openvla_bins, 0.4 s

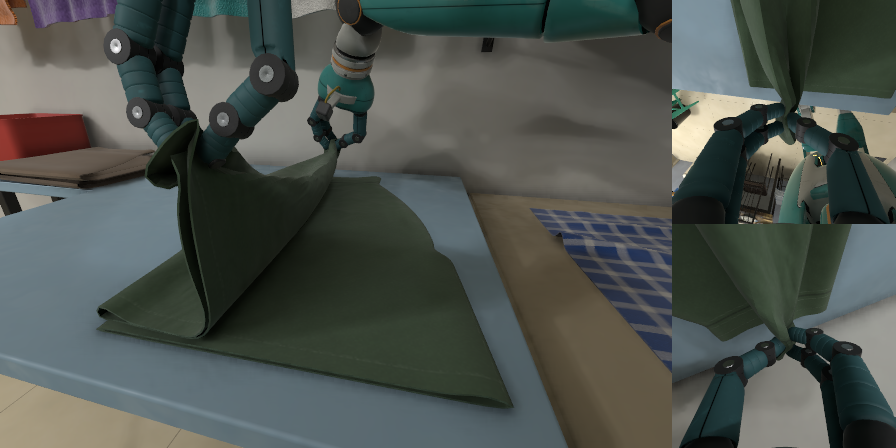R -1 -151 576, -15 51 85, -89 -44 10, 0, tips 0 -6 144, 12 11 144, -12 9 148. L -81 -51 184, -20 95 23, 95 24 -19, 0, tips 0 10 144, 12 -7 146, -12 -6 146. Base. Head -8 23. Camera 944, 0 -92 -39

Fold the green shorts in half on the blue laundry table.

133 137 131 128 127 130 0 128 128 128 128 128 128 128 128 128 151 149 132 131 125 136 0 128 128 128 128 128 128 128 128 128 128 128 128 128 128
